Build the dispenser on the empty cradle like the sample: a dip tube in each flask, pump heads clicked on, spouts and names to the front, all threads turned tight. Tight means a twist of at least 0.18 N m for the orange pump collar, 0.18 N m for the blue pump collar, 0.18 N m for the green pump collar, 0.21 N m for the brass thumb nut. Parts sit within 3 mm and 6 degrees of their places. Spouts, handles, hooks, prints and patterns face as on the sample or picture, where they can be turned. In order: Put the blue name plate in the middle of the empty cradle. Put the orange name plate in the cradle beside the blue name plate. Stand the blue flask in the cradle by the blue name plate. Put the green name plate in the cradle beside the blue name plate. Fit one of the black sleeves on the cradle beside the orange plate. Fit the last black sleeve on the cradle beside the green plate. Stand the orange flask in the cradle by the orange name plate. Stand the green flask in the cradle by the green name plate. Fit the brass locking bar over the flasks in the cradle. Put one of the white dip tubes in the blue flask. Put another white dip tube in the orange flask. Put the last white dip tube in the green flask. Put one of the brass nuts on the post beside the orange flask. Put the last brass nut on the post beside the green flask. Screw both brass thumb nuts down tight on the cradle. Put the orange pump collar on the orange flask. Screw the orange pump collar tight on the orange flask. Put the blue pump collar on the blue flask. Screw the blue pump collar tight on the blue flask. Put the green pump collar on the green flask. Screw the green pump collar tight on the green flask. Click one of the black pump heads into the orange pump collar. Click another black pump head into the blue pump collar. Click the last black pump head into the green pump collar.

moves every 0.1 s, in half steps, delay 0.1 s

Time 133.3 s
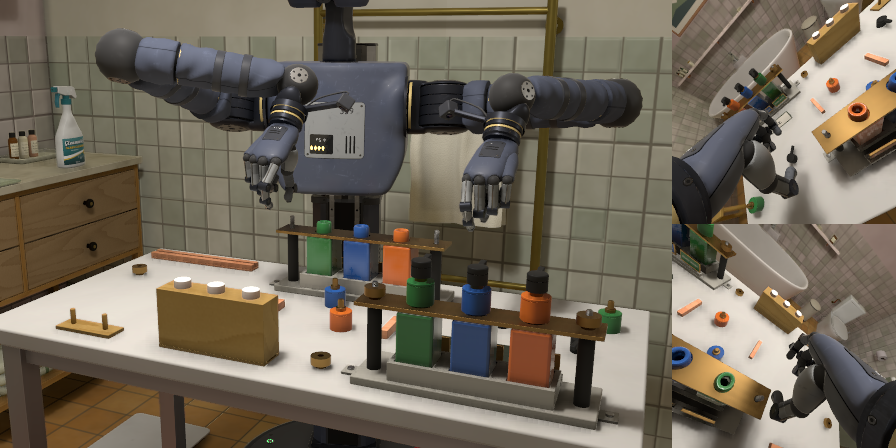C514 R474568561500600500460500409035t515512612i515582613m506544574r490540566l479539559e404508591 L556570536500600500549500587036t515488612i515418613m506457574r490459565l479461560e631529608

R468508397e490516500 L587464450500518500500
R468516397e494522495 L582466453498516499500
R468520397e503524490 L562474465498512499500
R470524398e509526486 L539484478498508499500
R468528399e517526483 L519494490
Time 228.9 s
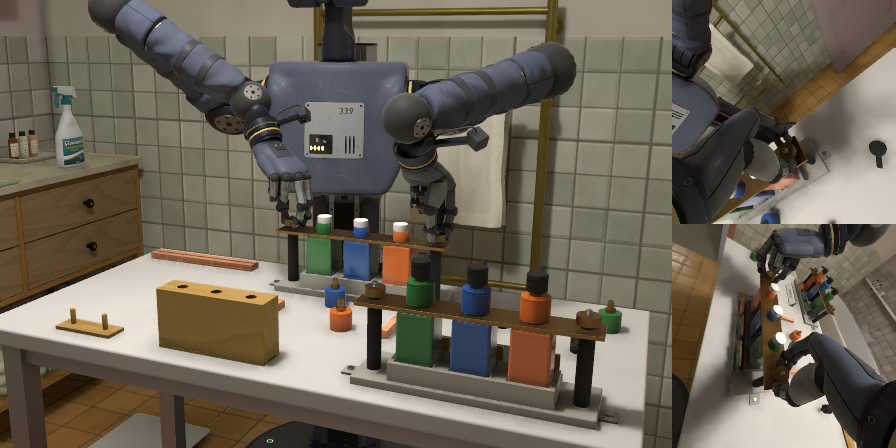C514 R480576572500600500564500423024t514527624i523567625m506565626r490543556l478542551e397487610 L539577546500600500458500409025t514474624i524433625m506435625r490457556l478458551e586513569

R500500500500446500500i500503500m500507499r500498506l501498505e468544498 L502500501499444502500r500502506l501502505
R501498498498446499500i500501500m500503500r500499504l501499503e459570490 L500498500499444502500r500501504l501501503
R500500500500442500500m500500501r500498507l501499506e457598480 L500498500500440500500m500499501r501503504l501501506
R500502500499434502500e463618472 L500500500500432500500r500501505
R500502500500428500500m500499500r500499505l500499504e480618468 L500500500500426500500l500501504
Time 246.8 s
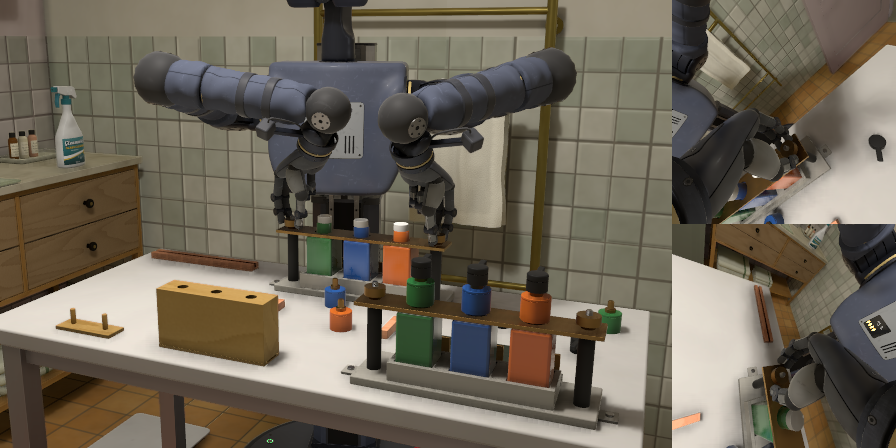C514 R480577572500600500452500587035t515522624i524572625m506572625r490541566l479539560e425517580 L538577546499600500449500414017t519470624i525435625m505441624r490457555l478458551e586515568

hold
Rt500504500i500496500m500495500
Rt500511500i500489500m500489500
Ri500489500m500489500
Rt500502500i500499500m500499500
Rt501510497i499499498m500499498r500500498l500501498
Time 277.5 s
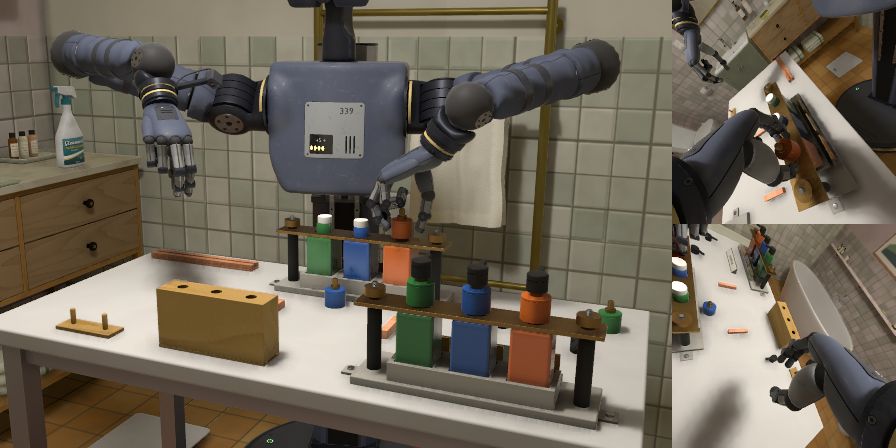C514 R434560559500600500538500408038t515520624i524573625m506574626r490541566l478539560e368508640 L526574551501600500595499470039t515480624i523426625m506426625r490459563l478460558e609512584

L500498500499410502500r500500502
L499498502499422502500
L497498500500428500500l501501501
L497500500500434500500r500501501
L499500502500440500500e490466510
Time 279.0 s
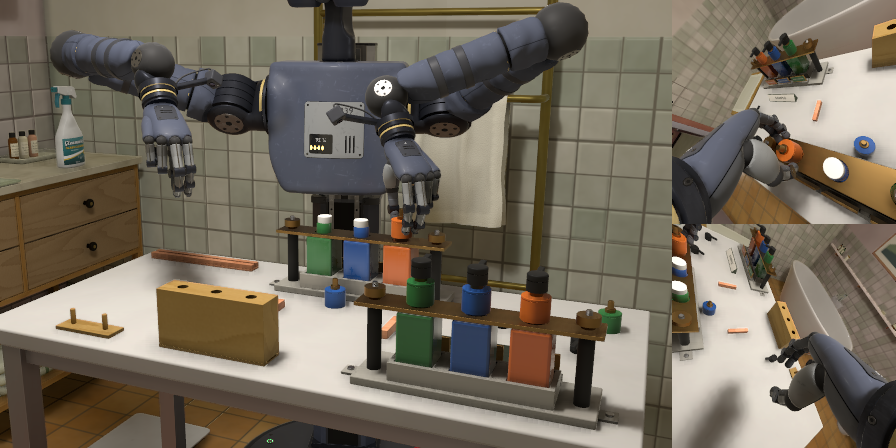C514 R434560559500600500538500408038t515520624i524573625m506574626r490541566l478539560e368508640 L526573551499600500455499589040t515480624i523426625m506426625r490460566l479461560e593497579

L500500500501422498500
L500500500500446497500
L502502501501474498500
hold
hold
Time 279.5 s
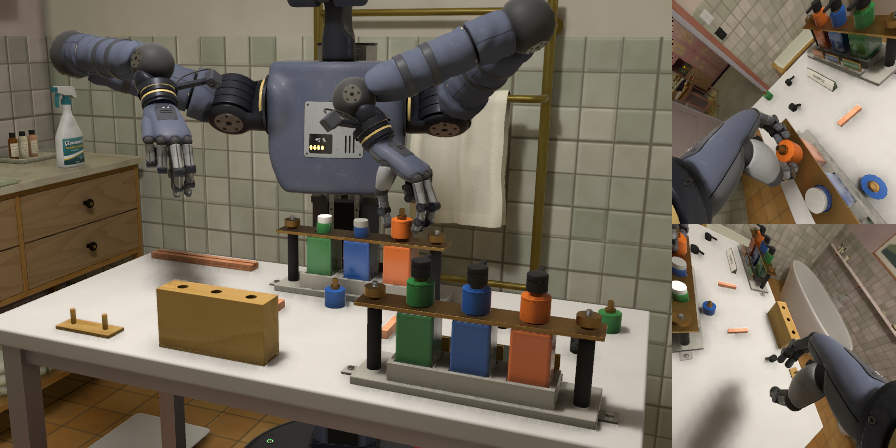C514 R434560559500600500538500408038t515520624i524573625m506574626r490541566l478539560e368508640 L526573551500600501416500555040t515480624i523426625m506426625r490460566l479461560e577494574

hold
Lt500495500i500506500m500507500
Li500510500m500510500
Lt500495500i500506500m500505500
Lt500501500i500504500m500505500
Lt501492498i500501499m500502499l500500499
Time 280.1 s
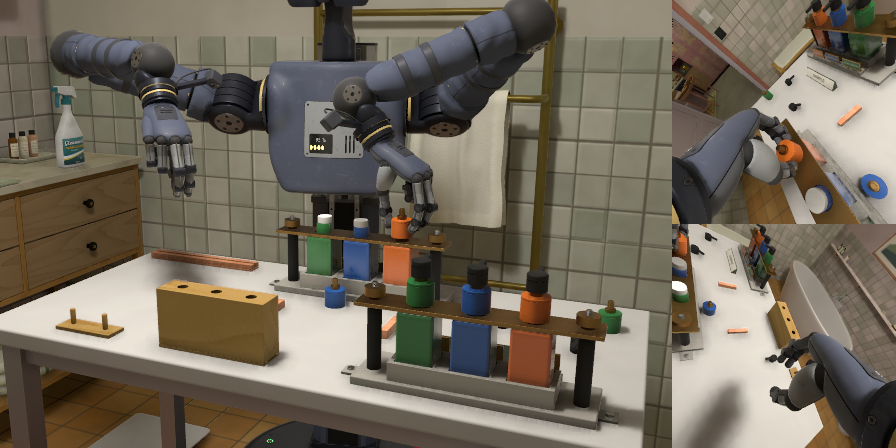C514 R434560559500600500538500408038t515520624i524573625m506574626r490541566l478539560e368508640 L526573551500600501417500555030t514478625i524433625m506433625r490460566l479461560e578494574

Lt502484496i499505498m500506497r500500497l500500498
Lt502476493i499509497m499508496l501500497
Lt502479494r500500497
L500498500500508500500i499510498m500509497r500500497l501499497
L500498500500530500500t502480495m500509497r500500497e518494510
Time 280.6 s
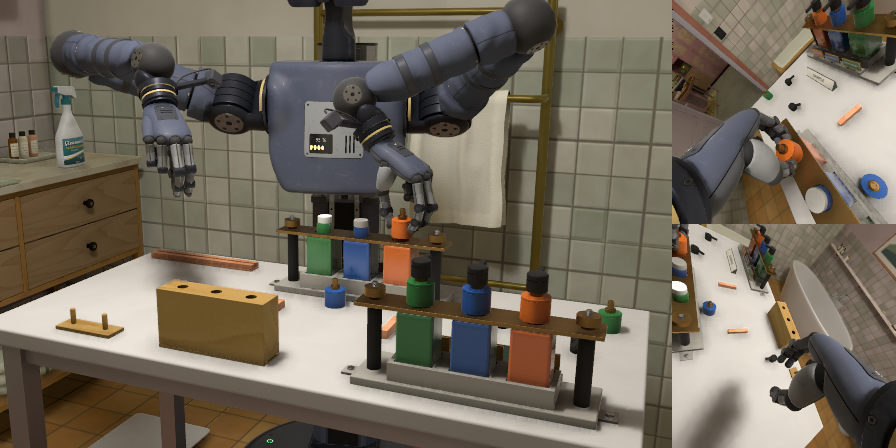C514 R434560559500600500538500408038t515520624i524573625m506574626r490541566l478539560e368508640 L526574552500600501417500555027t515475624i524433625m506434625r490460563l479461557e578494574

L500500500499556502500r500500497l500500498
L503500500499580502500r500500497l500500498
L503500500502596501500e587512535
L502500501502602501500r500499497l500499498
L502500501499602502500
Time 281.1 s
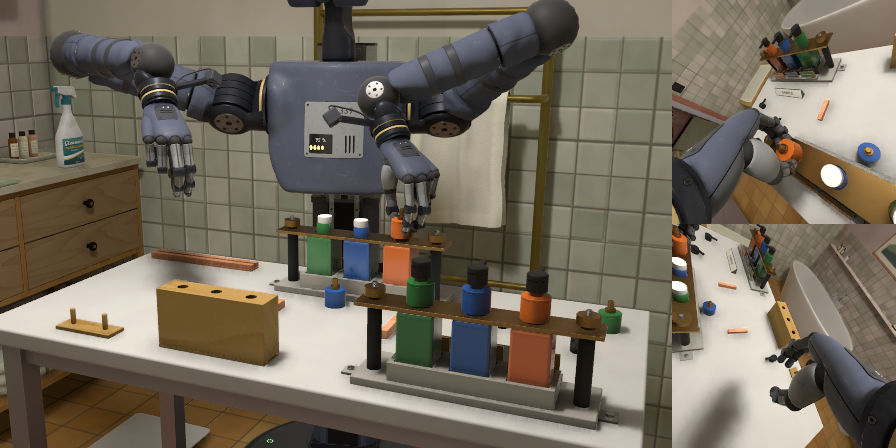C514 R434560559500600500538500408038t515520624i524573625m506574626r490541566l478539560e368508640 L526574551500600501461499592027t515475624i524433625m506434625r490460559l479461554e591495579

L502500501499602502500e601544557
L502500501500600500500t500480495i498511497r500499499l500499499
L500500500502590501500
L500500500500582503500e546532535
L502500501500576503500r499499499l500499499
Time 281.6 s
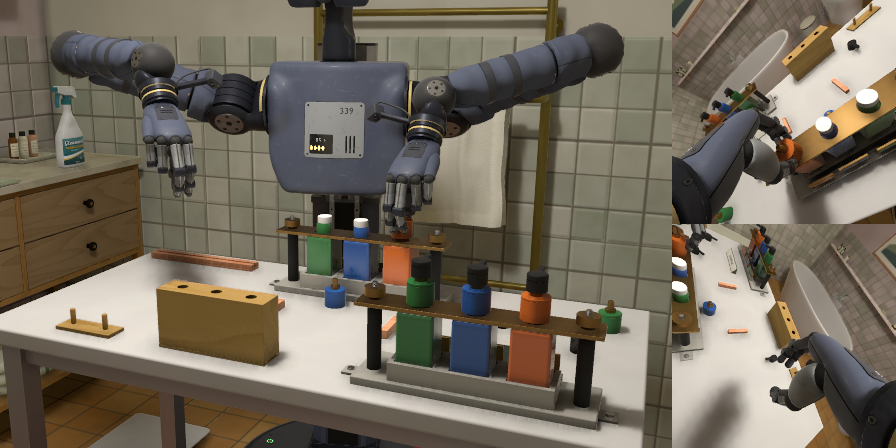C514 R434560559500600500538500408038t515520624i524573625m506574626r490541566l478539560e368508640 L526574551501600501550499587027t516475624i524432625m506434625r490459557l478459552e614506592

L500500500502572501500e524538509
L500500500502572501500e517556495
L503500500502576501500t499481494r500498499e505564484
L503500500502580501500e495556475
L502500501500584500500
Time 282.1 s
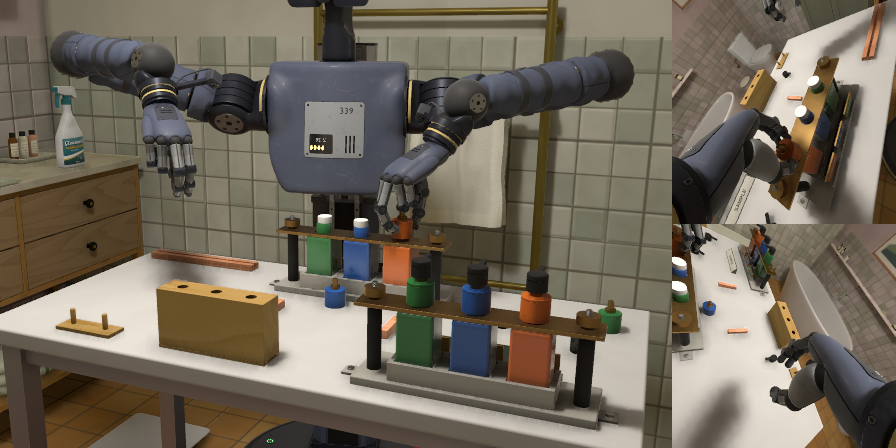C514 R434560559500600500538500408038t515520624i524573625m506574626r490541566l478539560e368508640 L526574551500600500594500534027t515474624i523432625m506434625r490458556l478458551e620518593

L502500501500594500500
L503500500502600501500
R503500500 L503500500502602501500e441512442
L503500500501604498500
R502500501 L502500501501604498500e421500441
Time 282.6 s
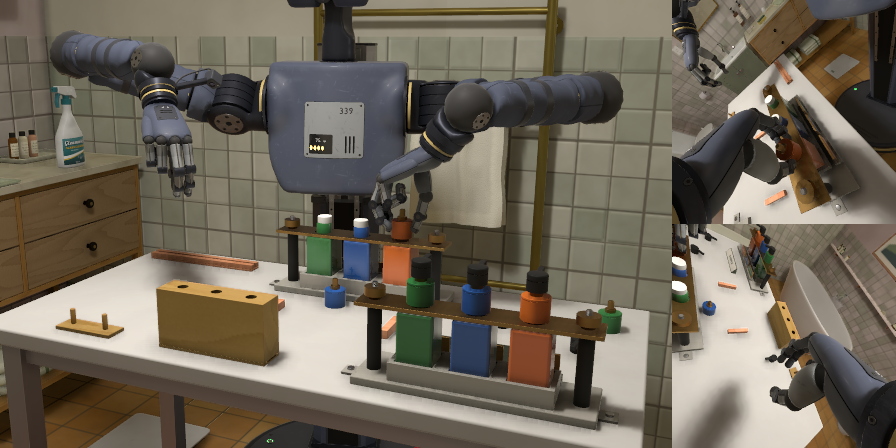C514 R434560559500600500538500407038t515520624i524573625m506574626r490541566l478539560e368508640 L526574551499600500586501450027t514474624i524432625m506433625r490457555l478458551e610525581

L502500501501604498500
L503500500500604500500e419494454
L503500500500604500500
L502500501498602499500e427472472
R500498500 L502500501498596499500t504481495m500511496e437442485
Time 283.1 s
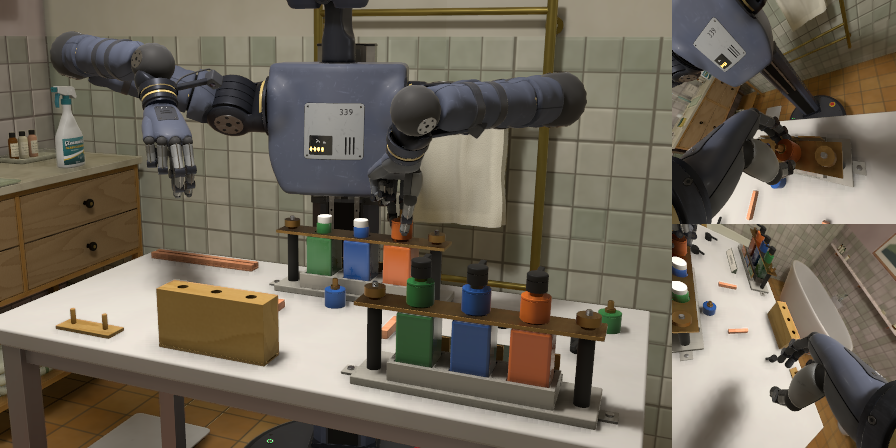C514 R434560559500600500538500408038t515520624i524573625m506574626r490541566l478539560e368509640 L526574551499600501507501400027t512474624i523432625m506433625r490457555l478458551e589525568

L502500501500578500500e447432495
L503500500500554500500e464454499
L503500500500526500500
hold
hold
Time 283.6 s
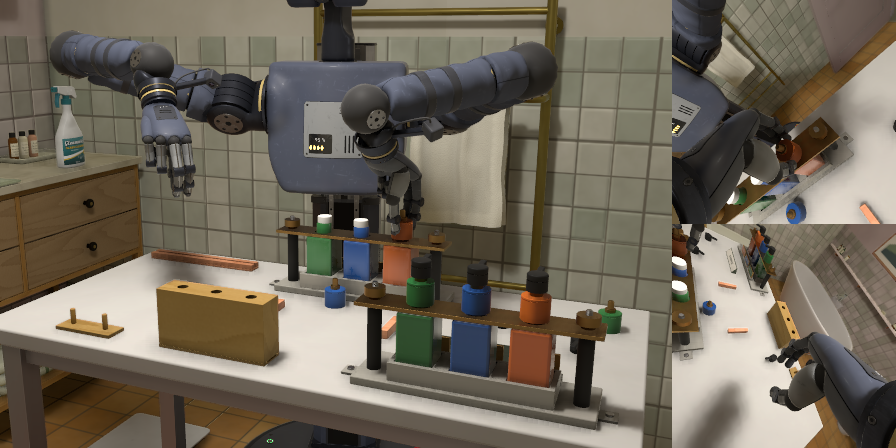C514 R433560559500600500538500408038t515520624i524573625m506574626r490541566l478539560e368508640 L526574552500600501448501415027t514475624i523433625m506434625r490457555l478458551e578513566

hold
Lt502488497i499506498m500505498
L503500500500496500500t500498500i500501500m500501500
L503500500500492500500t500501500i500499500m500499500
L501500498500484500500t500502500i500497500m500497500
L501500498500468500500t501503500i500496500m500496500
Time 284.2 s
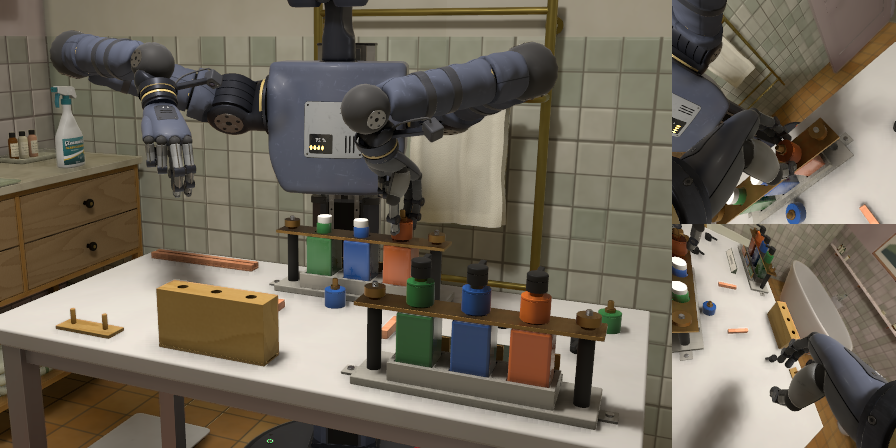C514 R433560559500600500538500408038t515520624i524573625m506574626r490541566l478539560e368508640 L526574552500600501449501414029t513477624i523432625m505433625r490457555l478458551e578513566

L500500500499448502500t501504500i500495500m500494500r500501501l500501501e525502507
L500500500499426502500t501504500i500496500m500494500r500501502
L502498501500408500500t501502500m501496500r500502506l501502505e556502520
L502500501500400500500t501500500r500501504l501501503
L502500501500398500500r500502507l501501506e573498537
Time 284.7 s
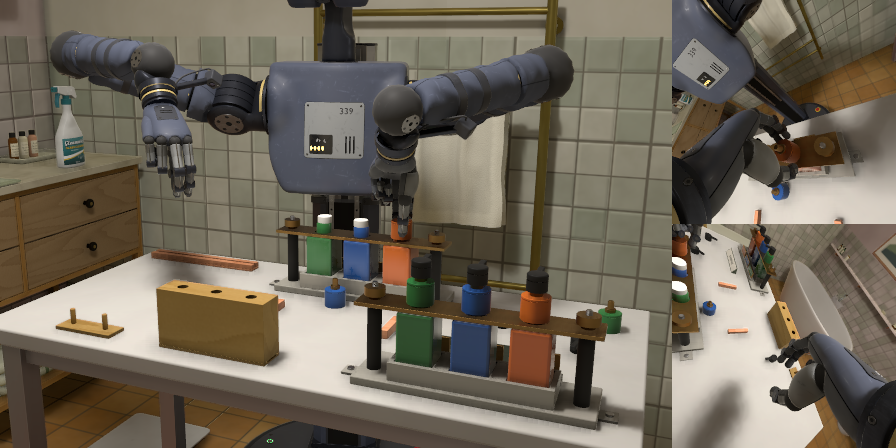C514 R434560559500600500538500408038t515520624i524573625m506574626r490541566l478539560e368508640 L526574551500600500503500400041t514481624i523426625m506426625r490458558l478459552e586514568

L500500500500398500500r500501505
L500498500500400500500r500501505l500501504e575494551
L500498500499400502500r500500502l500500502
L500498503499398502500r500500501e569486561
L500500503499398502500
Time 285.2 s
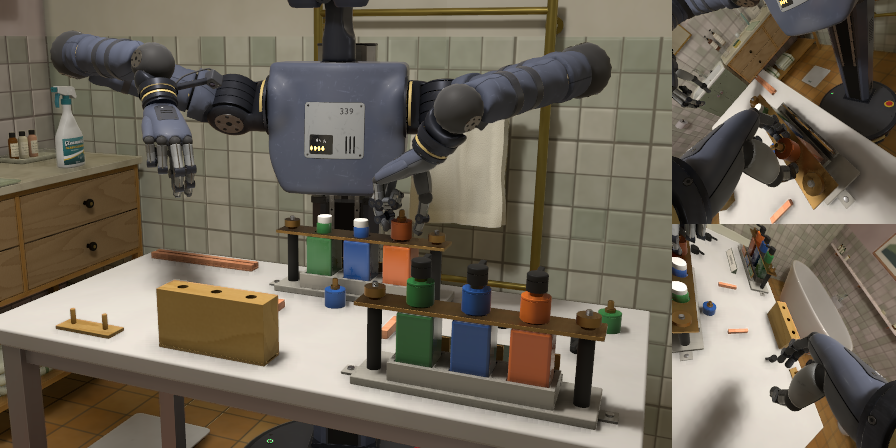C514 R434560559500600500538500408038t515520624i524573625m506574626r490541566l478539560e368508640 L526574551501600500583499445040t515481624i523426625m506425625r490460566l478461559e606513580

L499500502500402500500e541466557
L499498502500412500500
L498498499499422502500
L497498500499428502500e490436531
L499498502500436500500
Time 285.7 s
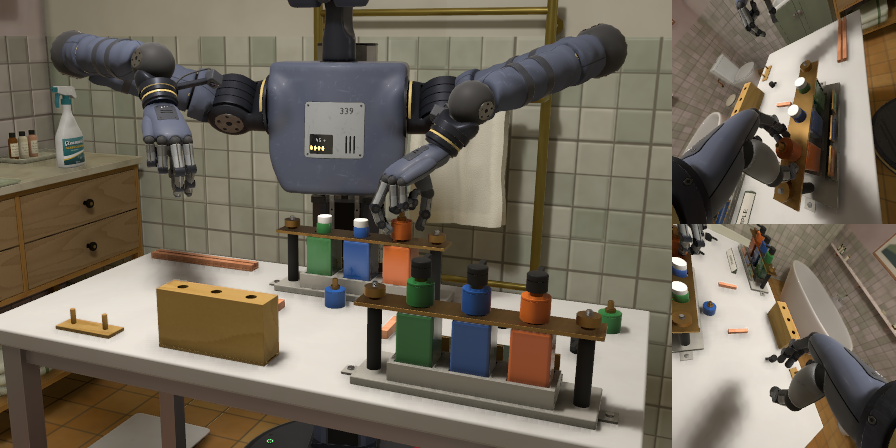C514 R434560559500600500538500408038t515520624i524573625m506574626r490541566l478539560e368508640 L526574551500600500596500527040t515481624i523426625m506425625r490460566l478461559e616504594

L502498501500442500500e473442514
L500500500501446498500e485476503
L500502500501442498500e496508489
L501502498500432500500e500530474
L500498497499424502500e492536462
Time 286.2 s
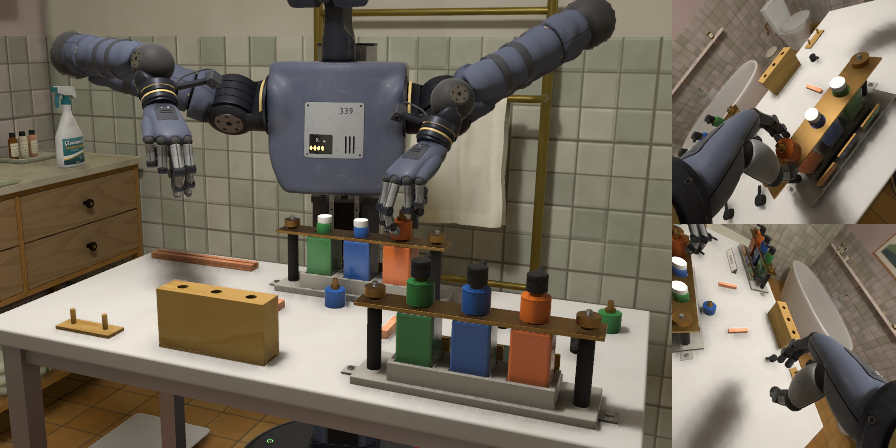C514 R434560559500600500538500408038t515520624i524573625m506574626r490541566l478539560e368508640 L526574552501600501567499574040t515481624i523426625m506425625r490460566l478461559e611494597

L498498499500414500500e470528448
L498500499500404500500
L498500499500400500500
L497500500501398498500e395462448
L500500500501398498500
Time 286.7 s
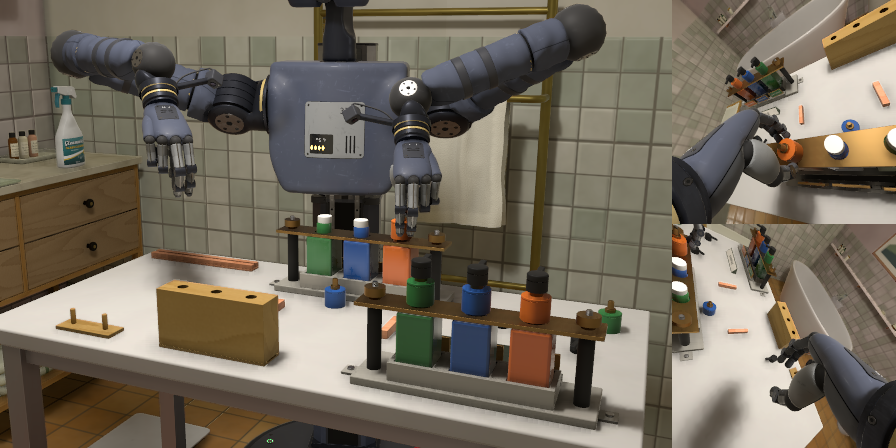C514 R434560559500600500538500408038t515520624i524573625m506574626r490541566l478539560e368508640 L526574551499600501491499600040t515481624i523426625m506425625r490460566l478461559e600497584

L500500500500398497500e401480463
L500500500501412498500
L499500502501434498500
L502502501501462498500
L502500501500486500500
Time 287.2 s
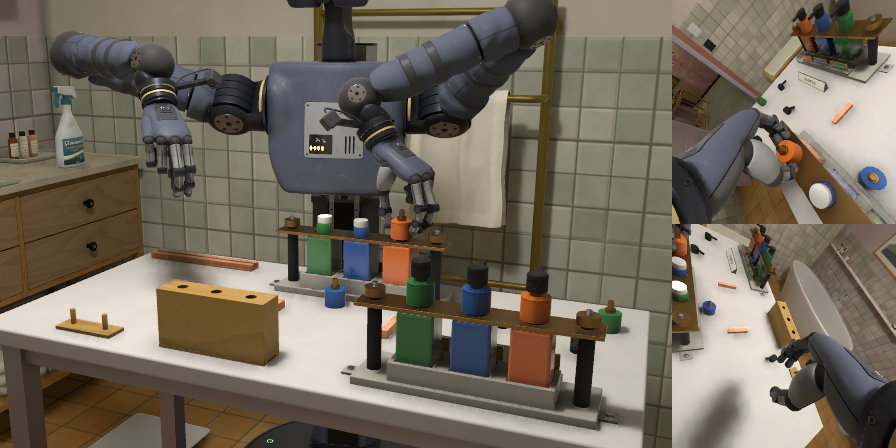C514 R433560559500600500538500408038t515520624i524573625m506574626r490541566l478539560e368508640 L526574551500600500420500560040t515481624i523426625m506425625r490460566l478461559e578492575

hold
L500500500500500500500
Lt500497500i500502500m500503500
Lt500489500i500510500m500511500
Lt501495500i500502500m500502500
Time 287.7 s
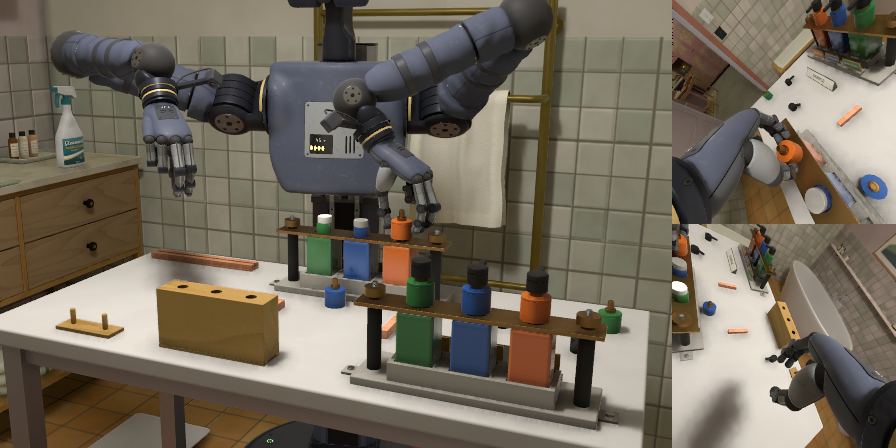C514 R434560559500600500538500408038t515520624i524573625m506574626r490541566l478539560e368508640 L526574551500600500417500555039t515480624i523426625m506426625r490460566l478461559e576493574

Lt501489498i500504499m500504498r500500498l501500498
Lt502483495i499505498m499504497r500500497
Lt502481494i499508498m499507497l501500497
Lt502479494i499510498m500508498r500500497
L504500498500518500500m500508498r500500497l500500498
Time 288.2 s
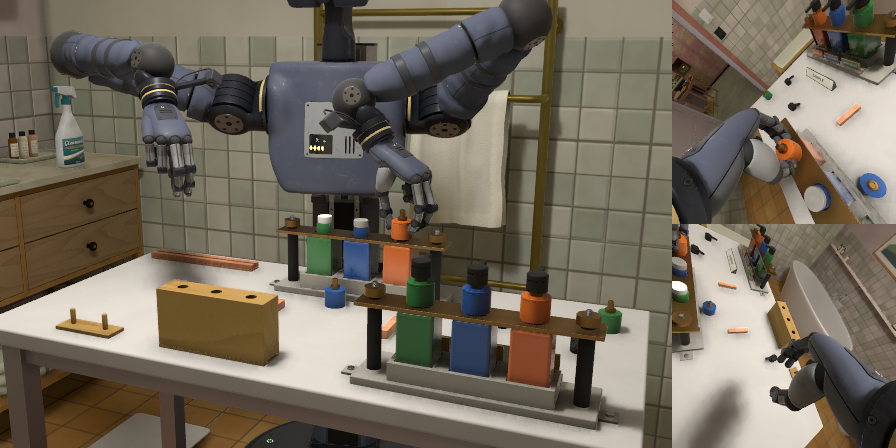C514 R433560559500600500538500407038t515520624i524573625m506574626r490541566l478539560e368508640 L526574552500600500417500555028t515474624i523431625m506432624r490460563l479460557e576493574

L504500498500542500500l500500498e531494512
L503500500502570501500r500500497l500500498
L503500500500592500500l500499498e578506530
L501500498499602502500t501480494r500499497l500499498
L501500498499602502500e605530545
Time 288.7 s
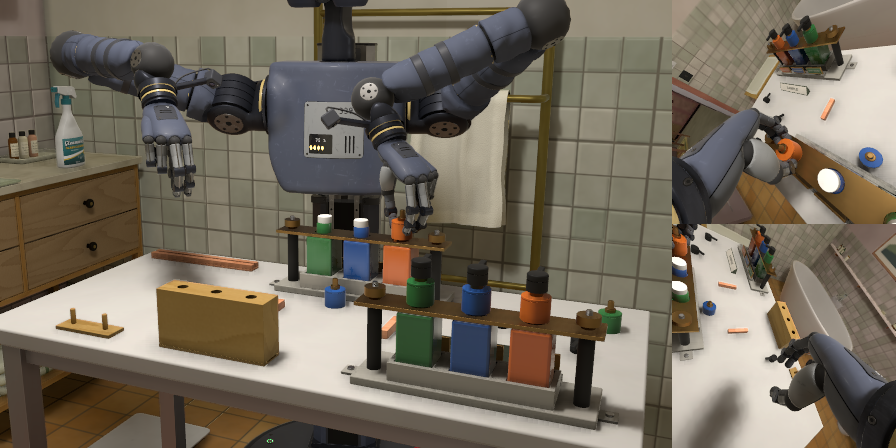C514 R433560559500600500538500408038t515520624i524573625m506574626r490541566l478539560e368508640 L526574552500600501452499588027t516474624i524432625m506433624r490460560l479460554e587493578

L503500500500604500500r500499498l500499498
L502500501500604500500e599546555
L500500500500594503500
L500500500500584503500r499499499l500499499
L502500501499578502500e537526530
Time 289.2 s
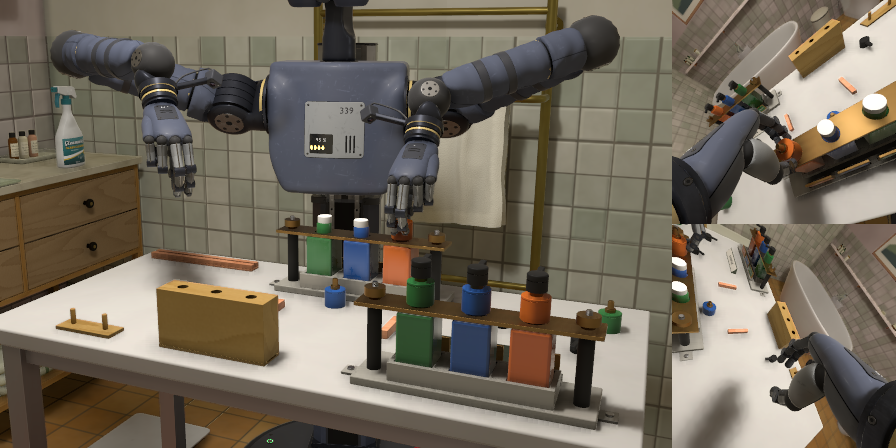C514 R434560559500600500538500408038t515520624i524573625m506574626r490541566l478539560e368508640 L526574552500600501542499591027t516474624i524432625m506433624r490459557l478459552e612503591

L500500500499574502500
L500500500502570501500t500481495r500498499e520544504
L501500498502570501500e518566491
L503500500502574501500e510572482
L503500500500578500500e493564471
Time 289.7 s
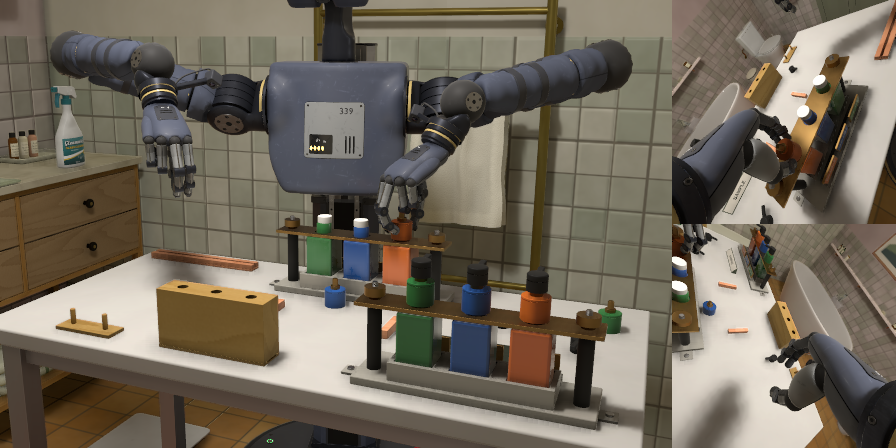C514 R434560559500600500538500408038t515520624i524573625m506574626r490541566l478539560e368508640 L526574551500600501590499544027t515474624i524432625m506433624r490457556l478458551e619514594

L500500500500586500500e480556461
L500502500500594500500
L500502500499600502500
L502500501499604502500e437508441
L502500501500604500500
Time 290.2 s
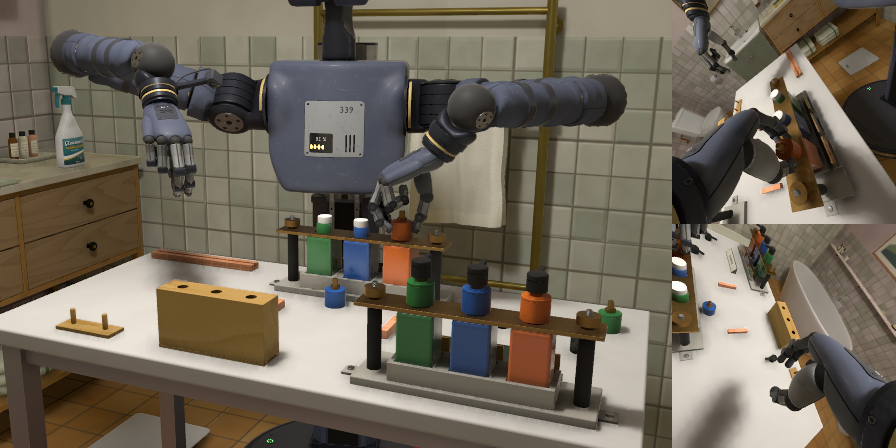C514 R434560559500600500538500408038t515520624i524573625m506574626r490541566l478539560e368508640 L526574551500600501593500463027t515473624i524431625m506432624r490457556l478458551e612527583

L502502501500604500500e420496443
L502500501500604500500e421488451
L502500501498602499500
L502500501498602499500e425488465
L502500501498602499500e429460476
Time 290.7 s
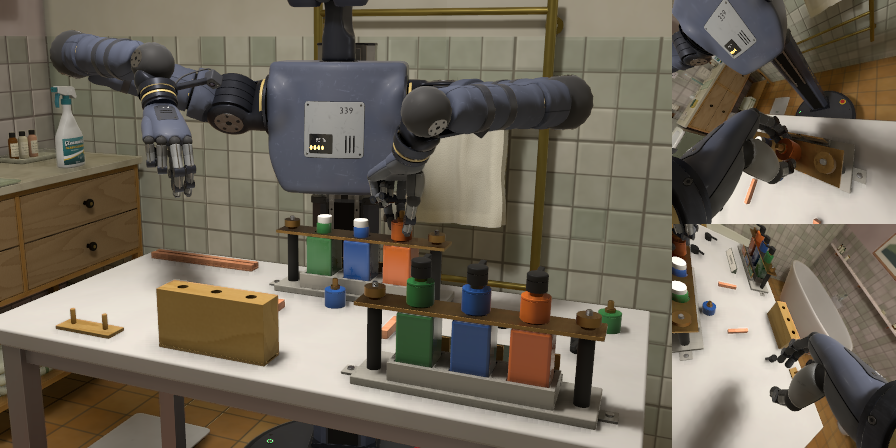C514 R433560559500600500538500408038t515520624i524573625m506574626r490541566l478539560e368508640 L526574551499600501522501402027t514473624i524431625m506432625r490457556l478458551e592526569

L502500501498592499500e438436488
L504500501500574500500e450430498
L506500499500550500500t497481494i499511497e467448502
Lt494481494m501506498
L507500498500506500500t491481494
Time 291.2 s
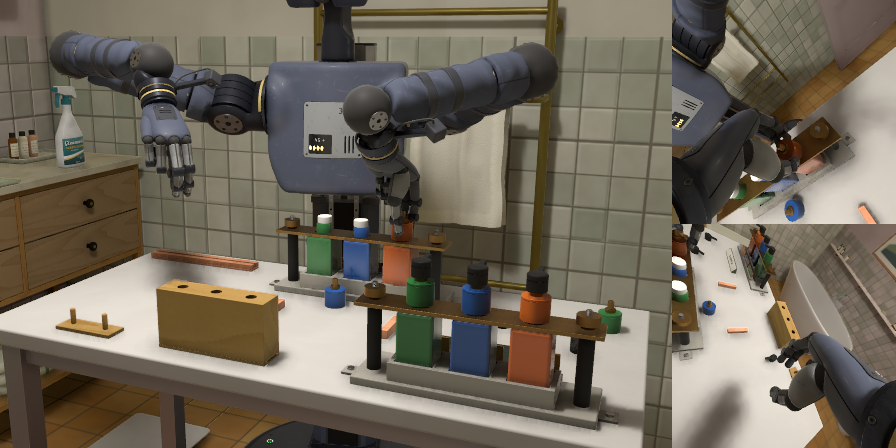C514 R433560559500600500538499407038t515520624i524573625m506574626r490541566l478539560e368508640 L525574552500600501450500413026t521474624i523431625m505434624r490457556l478458551e577513566

L506500499
hold
Lt497490498i499504499m501504499
Lt501500500i500499500m500501500
Lt501502500i500498500m500499500
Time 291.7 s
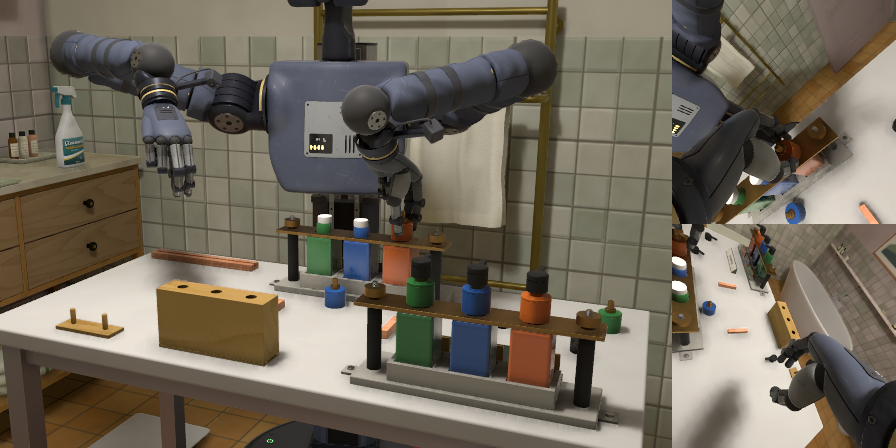C514 R433560559500600500538500408038t515520624i524573625m506574626r490541566l478539560e368508640 L526574551500600501448501414027t518474624i524433625m505432625r490457556l478458551e577512566

L502500501500500500500t501502500i500497500m500497500
L500500500500488500500t500503500i500496500m500496500
L500500500500470500500t500503500m500496500
L500500500500450500500e522500508
L500500500500432500500t498502500i500498500m500498500r500502504l501502503
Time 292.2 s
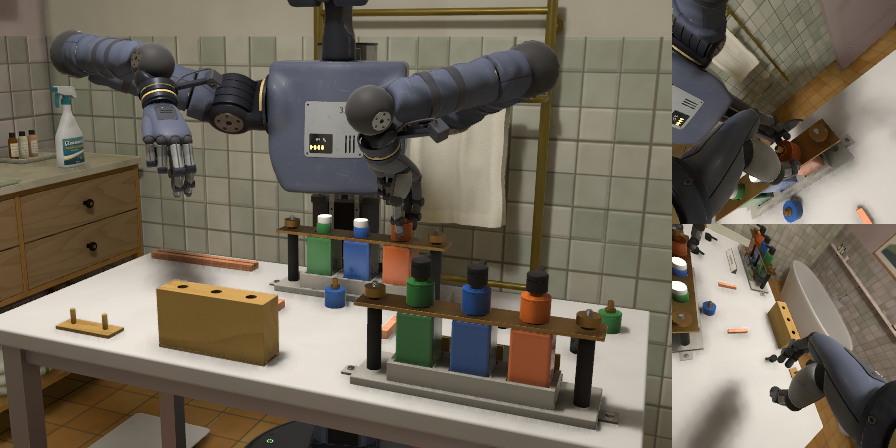C514 R434560559500600500538500408038t515520624i524573625m506574626r490541566l478539560e368508640 L526574551500600501457501410035t519478625i523428625m505428625r490457556l478458551e579513566

L500500500500430500500t497502500m501499500l501503504
L502500501500442500500t497501500m501499500r500502507l500502504e537498515
L500500500500462500500r500500504
L500498500500482500500t498500500r500500502l500500502
Lr500500502
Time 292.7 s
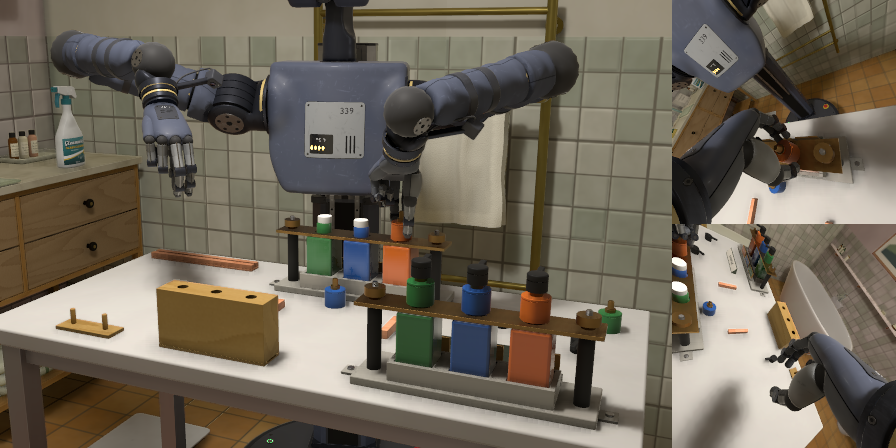C514 R434559559500600500538500408038t515520624i524573625m506574626r490541566l478539560e368508640 L526574551500600501510501400039t516481625i524426625m506426625r490459562l478460555e587513569

Lr500500502l501500502
L500500500
Lt500494500i500507501m500508501r500501503l501501503
Li500510501m500510501r500501502
Li500507500m500505500
Lt500499499m500502499
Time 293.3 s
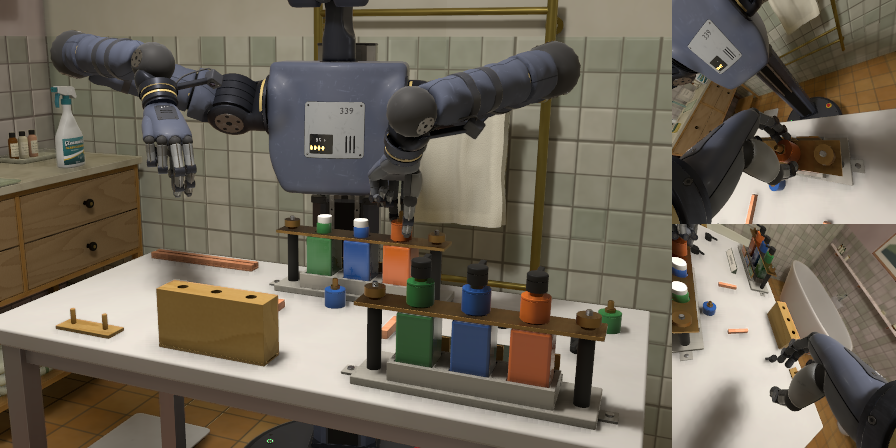C514 R434560559500600500538500408038t515520624i524573625m506574626r490541566l478539560e368508640 L526574551500600501512501401031t515477625i524431626m506431626r490460566l479461559e588513569

Lt501491498i500503499m500505498r500500499l500499499
Lt501483496i499507498m500509497r500500497l500500498
Lt502477494i499511497m499512496l501500497
Lr500500497l501500497
Lt501485496i499508498m499509497r500500497
Lm500509497r500500497l500500498
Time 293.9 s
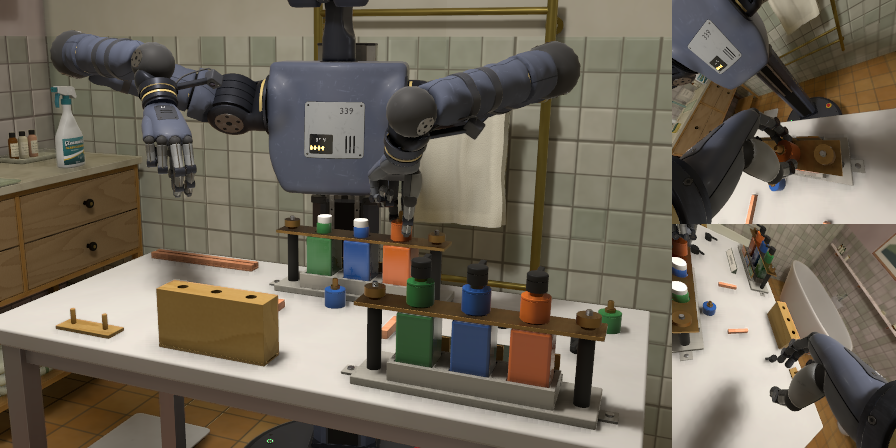C514 R434560559500600500538500408038t515520624i524573625m506574626r490541566l478539560e368508640 L526574551500600501512501401027t516475624i524434625m506432626r490460563l479461557e588513569

Lr500500497l500500498
Lr500500497l500500498
L500500500500506500500
L500500500500514500500t500485496r500499497l500499498
L500500500500522500500
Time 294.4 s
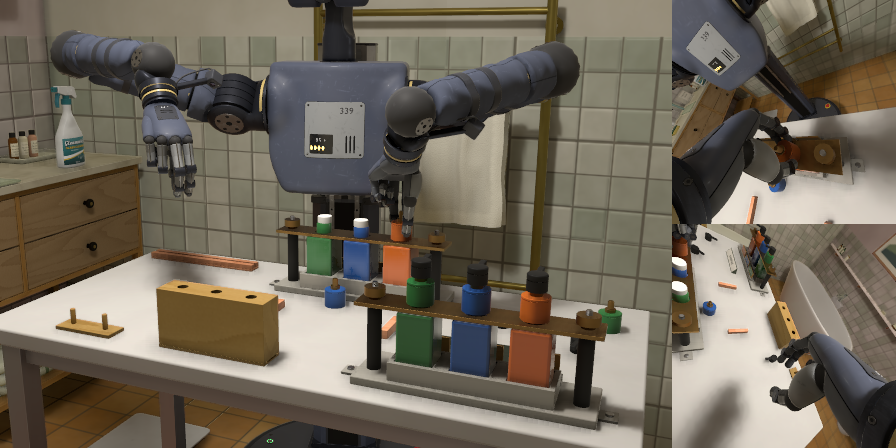C514 R434560559500600500538500408038t515520624i524573625m506574626r490541566l478539560e368508640 L526574552500600501509501400027t516475624i524434625m506432626r490460559l479461553e587513569

L500500500500530500500t499484496
L500500500500536500500t499482495i498509497m500510496r499499499l500499499
L500500500500538500500t498480494i498510497m500511496e477494494
L500500500500536500500t496479494r499499499l500499499
L500498500500536500500t493479494r500498499l500499499
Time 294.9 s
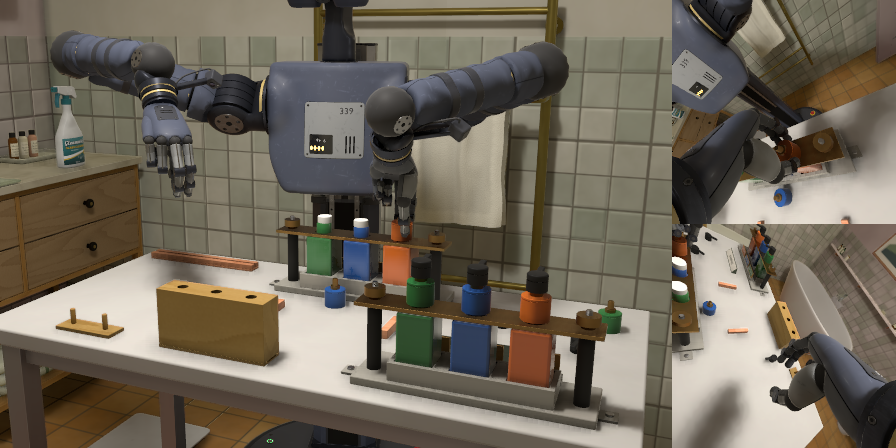C514 R434560559500600500538500408038t515520624i524573625m506574626r490541566l478539560e368508640 L526574551500600501479501402026t521474624i523434625m505434625r490459557l478459551e582513567

L502500501500534500500t491479494i499511497
L503500500500532500500
L503500500500528500500t489479494e487494497
L503500500500524500500t488480494
L504500498500518500500t487480493m502508497
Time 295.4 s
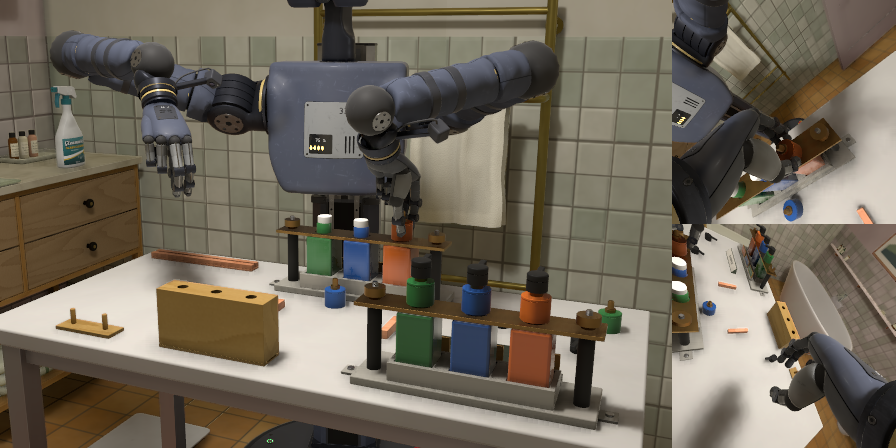C514 R433559559500600500538500408038t515520624i524573625m506574626r490541566l478539560e368508640 L525574552500600501453500412025t522474624i523433626m504435625r490457556l478458551e578513566

hold
Lt486480493
hold
hold
Lt495489497i500505498m500505498
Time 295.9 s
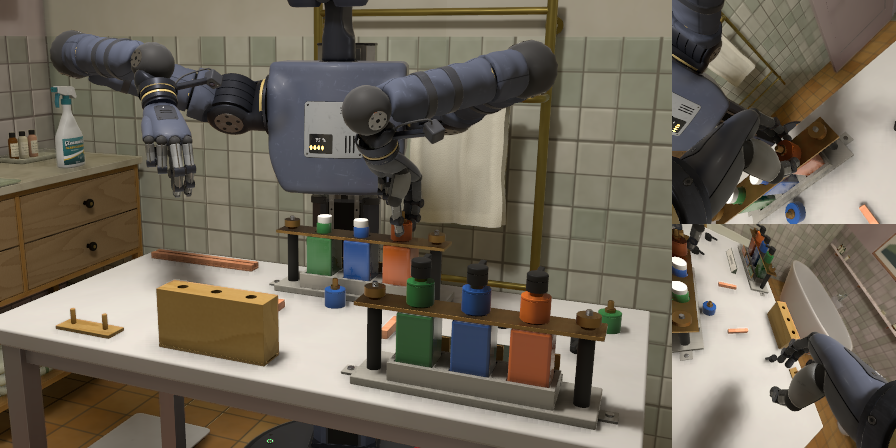C514 R434560559500600500538500408038t515520624i524573625m506574626r490541566l478539560e368508640 L526574551500600501449501414026t519474624i523434625m506433625r490457556l478458551e577512566

L499498502t504500500i500498500m499502500
Lt504502500i500496501m499501500
Lt503503500i499495501m499499500
Lt501503500i499495500m500498499
Lt499507500i500492500m500491499r500501502l500501501
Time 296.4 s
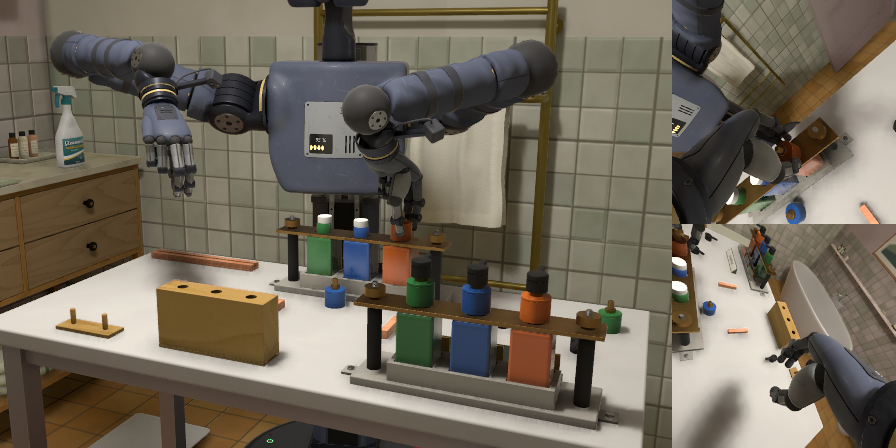C514 R434560559500600500538500408038t515520624i524573625m506574626r490541566l478539560e368508640 L526574551500600501448501414031t522477624i523430626m505432626r490457556l478458551e577512566

Lt496507500i500492499m501490499r500503504l501502505
Lt495505500m501492500r500501505l500501504
Lt495502500i500498500m501497500r500501503l501502504
Lr500499504l501501504
Ll501501504
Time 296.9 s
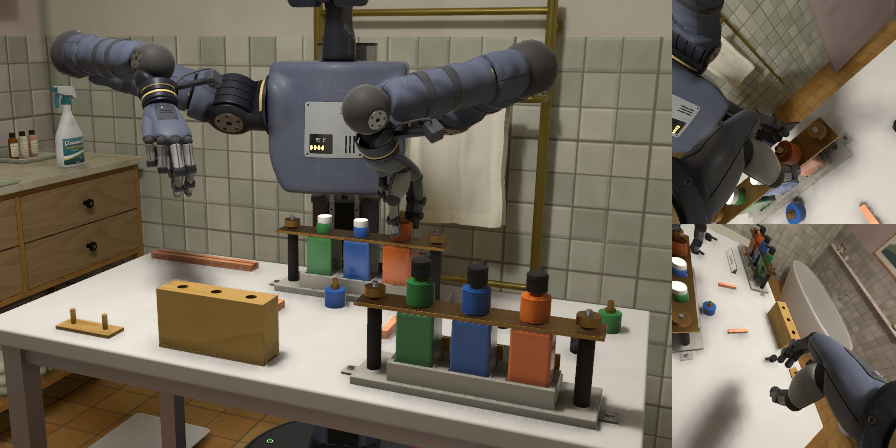C514 R434560559500600500538500408038t515520624i524573625m506574626r490541566l478539560e368508640 L526574551500600501448501414047t517484624i523422625m506422625r490459561l478461555e577512566

Lt499500500r500499503
L500492500r500500502
L500476500l500500501
L497466500498494499500r500501501
L493464499500482500500r500501501
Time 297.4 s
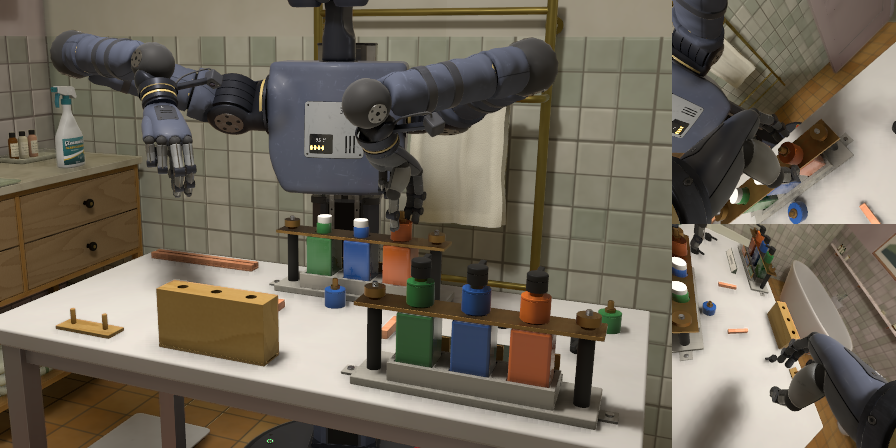C514 R434560559500600500538500408038t515520624i524573625m506574626r490541566l478539560e368508640 L526571551500600501449500414047t515484624i523422626m506422625r490458565l479461559e577511566

L481468498500464500500e496484505
L471474494500444500500r500501501e495484503
L467482493500432500500e503492503
L464488494500428500500e510498503
L464494494500428500500e516500505
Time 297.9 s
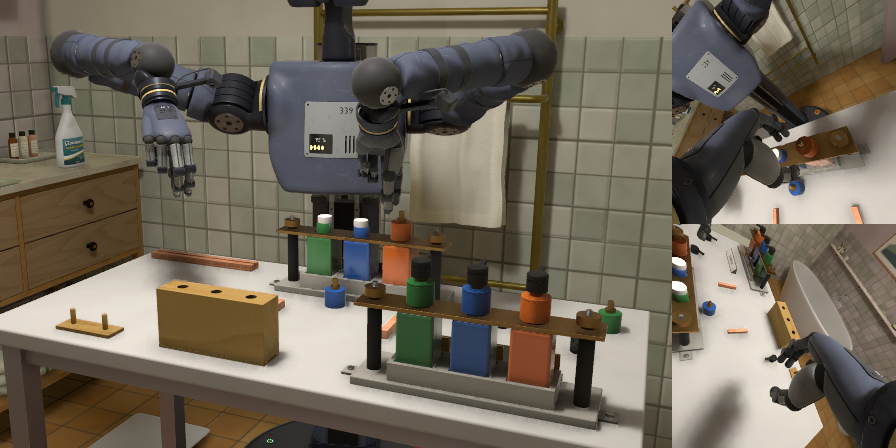C514 R433560559500600500538500408038t515520624i524573625m506574626r490541566l478539560e368508640 L519564550500600500492500400047t515484624i523422626m506422625r490460566l479461559e577508567

L467498493500428500500e522500508
L465504495500426500500e532514505
L464510494500426500500e537526505
L464518494499428502500e539528506
L465524495499428502500e536518509
